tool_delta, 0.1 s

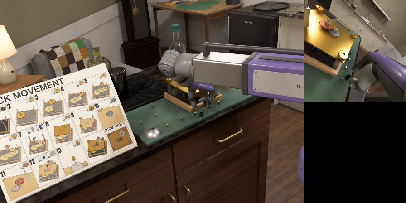R 116 544 1003, 1 100 0, 92 -1 40, 24, tips 15 28 122, 24 67 123, 6 67 123, -9 32 78, -18 33 70. Base. Camera 599, -5 45 89, 99 12 0

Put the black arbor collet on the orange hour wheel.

R500499503500500500501t500500500i500500500m500499500r500499499l500500500
